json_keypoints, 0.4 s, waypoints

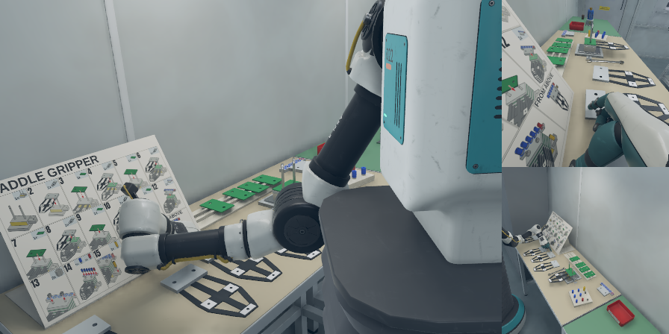R 451 -416 880, 30 -40 -87, -80 -59 0, 72, tips 15 -13 123, 15 106 124, 6 43 74, -10 40 66, -21 39 60. Base. Camera 201 479 1394, 7 -94 -33, -100 -5 -7
{"arm": {"points": [415.5, -367.9, 984.0, 488.1, -388.9, 879.9, 413.9, -443.6, 880.2], "thumb": [15.1, -12.6, 122.9], "index": [15.0, 105.8, 123.6], "middle": [6.1, 43.4, 74.1], "ring": [-9.7, 40.0, 65.6], "little": [-21.2, 38.6, 59.9]}, "base": [0.0, 0.0, 0.000]}

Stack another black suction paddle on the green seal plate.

{"arm": {"points": [414.2, -367.6, 985.2, 486.9, -388.8, 881.3, 412.6, -443.6, 881.5], "thumb": [15.1, -12.7, 123.2], "index": [14.9, 106.0, 123.9], "middle": [6.1, 43.6, 73.9], "little": [-21.0, 38.7, 60.0]}, "base": [29.9, 83.0, 0.200]}
